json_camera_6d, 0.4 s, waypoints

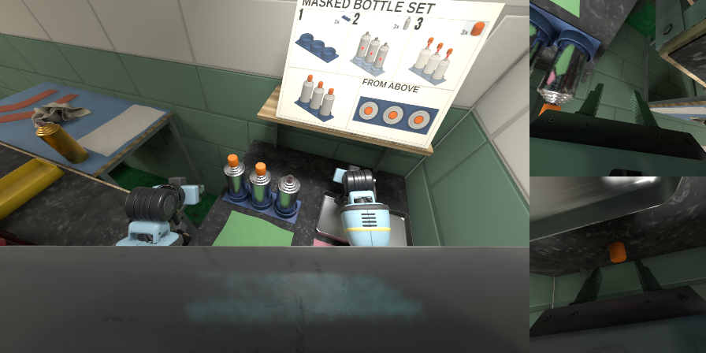R 328 -1 735, 27 -8 96, -93 -28 23, 58. L -234 39 588, 0 -9 100, -100 -1 0, 50. Base. Camera 637, 0 -63 -78
{"right": {"position": [0.328, -0.001, 0.735], "rotation": [-0.251, 0.956, 0.152, -0.931, -0.282, 0.233], "gripper": 0.058}, "left": {"position": [-0.234, 0.039, 0.588], "rotation": [-0.007, 0.996, 0.092, -1.000, -0.007, 0.001], "gripper": 0.050}, "base": [0.000, 0.000, 0.000]}

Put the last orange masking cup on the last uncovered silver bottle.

{"right": {"position": [0.334, 0.004, 0.769], "rotation": [-0.250, 0.955, 0.160, -0.931, -0.282, 0.231], "gripper": 0.058}, "left": {"position": [-0.235, 0.039, 0.588], "rotation": [-0.007, 0.996, 0.092, -1.000, -0.007, 0.001], "gripper": 0.050}, "base": [0.000, 0.000, 0.000]}
